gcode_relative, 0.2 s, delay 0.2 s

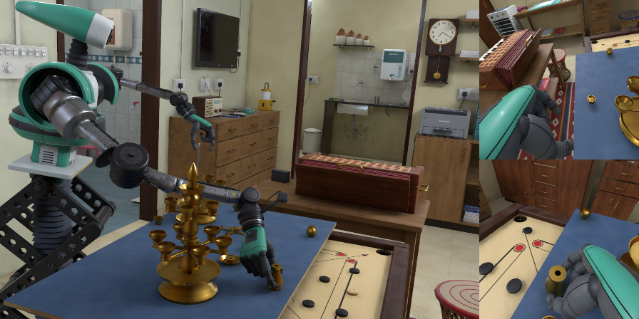R 651 -457 58, 47 -18 -86, -36 -93 -1, 18, tips 15 25 124, 15 70 125, 6 44 63, -10 42 56, -22 42 51. L 459 303 254, 0 -36 -93, -100 0 -1, 28, tips 15 -17 124, 15 -77 125, 6 -43 74, -10 -40 66, -21 -39 59. Base. Camera 458 -1562 581, 8 98 -20, 100 -7 6

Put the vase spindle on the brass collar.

T1 G91 G1 X-1.6 Y9.0 Z16.7 A0.0 B0.0 C1.1 S2.7
T2 G91 G1 X0.0 Y0.0 Z0.0 A0.0 B0.0 C0.0 S28.7
